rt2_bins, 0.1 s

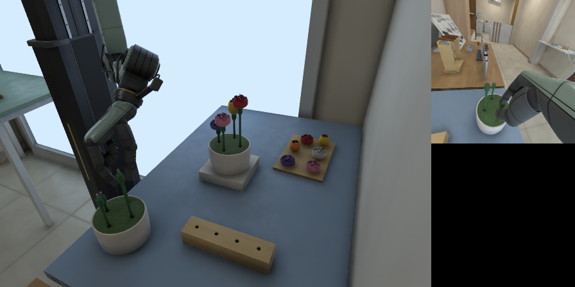R 395 -393 147, 32 -22 -92, -53 -85 2, 2, tips 20 42 148, 21 72 150, 8 55 76, -13 52 67. Camera 802 -736 525, -37 76 -53, 91 41 -5

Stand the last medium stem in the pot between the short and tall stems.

0 128 128 129 128 128 128 247 128 128 128 128 129 128 128 128 128 128 128 128
